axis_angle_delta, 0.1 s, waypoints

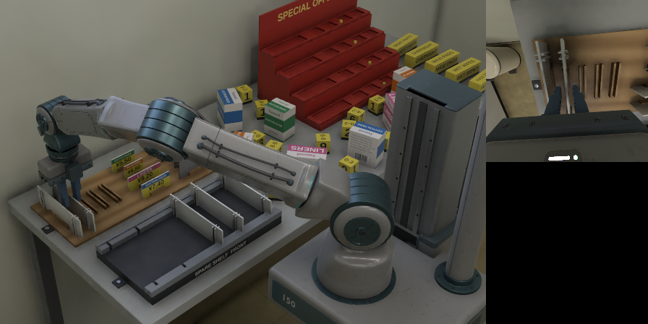R 305 -623 46, 0 -1 -100, -100 1 0, 20. Base. Camera 965 611 1115, -57 -58 -58, -72 70 0

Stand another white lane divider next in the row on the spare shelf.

position: 0.0 0.0 -0.6; rotation: -0.96 0.12 0.26 0.2
base: 0.0 0.0 0.0
